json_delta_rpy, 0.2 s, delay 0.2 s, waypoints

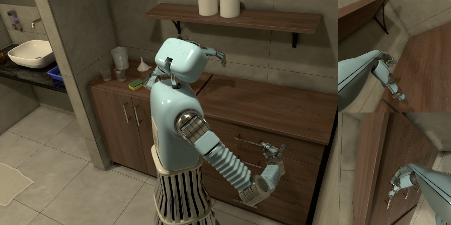R 490 11 118, -24 97 11, 67 24 -70, 31, tips 16 65 127, 25 112 127, 6 112 127, -11 114 122, -28 117 106. L 384 459 395, 0 0 -100, -100 0 0, 108, tips 16 -23 126, 25 -155 127, 7 -155 127, -11 -156 122, -28 -156 103. Camera -218 -1079 1314, 16 79 -60, 96 -27 -11

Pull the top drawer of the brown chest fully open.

{"right": {"position": {"x": -22.9, "y": 10.7, "z": -70.8}, "rotation": {"roll": 20.1, "pitch": 16.1, "yaw": -9.1}, "grip": 0.30, "thumb": {"thumb_x": 0.0, "thumb_y": -0.1, "thumb_z": -0.2}, "index": {"index_x": 0.0, "index_y": 0.6, "index_z": 0.0}, "middle": {"middle_x": 0.0, "middle_y": -0.2, "middle_z": -0.7}, "ring": {"ring_x": 0.0, "ring_y": -0.2, "ring_z": 0.0}, "little": {"little_x": 0.0, "little_y": -0.2, "little_z": 0.0}}, "left": {"position": {"x": 0.0, "y": 1.1, "z": -0.2}}}
